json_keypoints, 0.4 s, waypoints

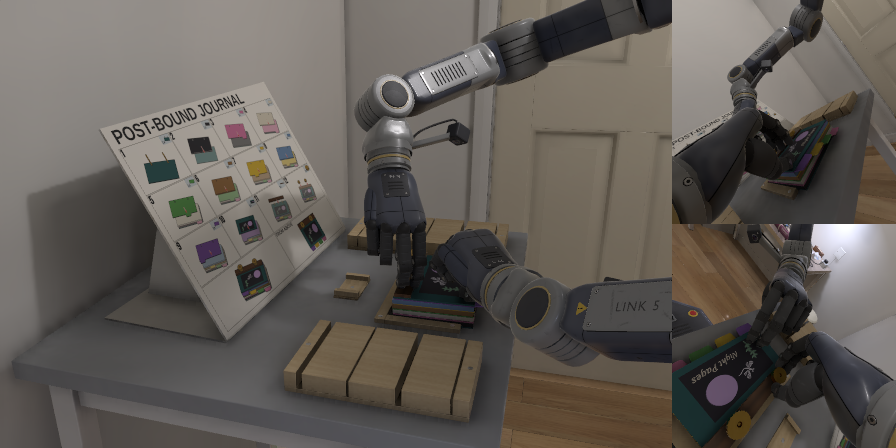R 443 41 54, 0 0 -100, -37 93 0, 20, tips 15 25 124, 24 62 126, 6 60 126, -10 41 65, -21 39 60. L 367 48 55, 39 -60 -70, -39 58 -72, 11, tips 15 -34 123, 23 -61 125, 6 -60 125, -10 -40 66, -21 -39 60. Base. Camera 281 813 414, 30 -89 -34, -95 -31 -3
{"right": {"points": [442.9, 40.6, 174.5, 450.5, 22.3, 54.4, 435.6, 59.8, 54.6], "thumb": [14.6, 25.5, 124.5], "index": [23.8, 62.0, 125.6], "middle": [6.0, 59.7, 125.9], "ring": [-9.5, 40.6, 65.5], "little": [-21.3, 38.6, 59.5]}, "left": {"points": [319.8, 120.4, 138.6, 360.7, 57.1, 43.9, 372.8, 39.1, 66.2], "thumb": [15.2, -34.4, 123.2], "index": [23.4, -60.7, 125.5], "middle": [6.3, -60.4, 125.1], "ring": [-9.8, -40.1, 66.3], "little": [-21.2, -39.3, 59.6]}, "base": [0.0, 0.0, 0.000]}

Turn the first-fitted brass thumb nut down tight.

{"right": {"points": [443.8, 39.3, 172.1, 448.0, 29.1, 52.1, 439.9, 49.5, 52.1], "thumb": [17.6, 52.1, 115.5], "index": [21.8, 47.5, 121.7], "middle": [6.1, 49.2, 119.6], "ring": [-9.5, 40.6, 62.5], "little": [-20.4, 39.9, 56.0]}, "left": {"points": [321.9, 121.2, 130.8, 358.0, 66.7, 26.4, 379.7, 34.1, 65.6], "thumb": [11.4, -9.9, 125.9], "index": [23.7, -60.4, 126.0], "middle": [6.3, -60.8, 125.7], "ring": [-9.9, -40.2, 65.6], "little": [-20.8, -39.0, 60.3]}}
